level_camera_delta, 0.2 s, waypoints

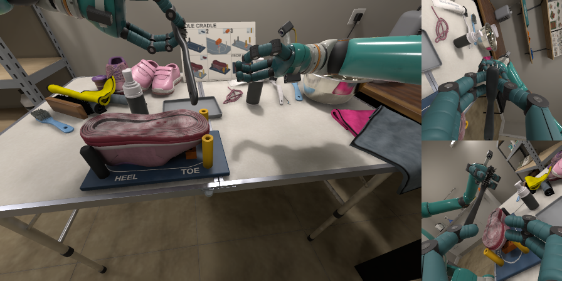R 58 105 358, -98 2 -18, -13 64 76, 37, tips 0 -28 130, 12 26 131, -12 26 131. L -68 46 377, 92 31 23, 37 -89 -28, 10, tips 0 14 145, 12 -13 146, -12 -13 146. Base. Head -6 41. Camera 294, 0 66 75, 100 0 0

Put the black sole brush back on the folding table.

R476500498500498500501t500500500i500500500m500500500 L506492514524515498490t500479490i500516493m500518491
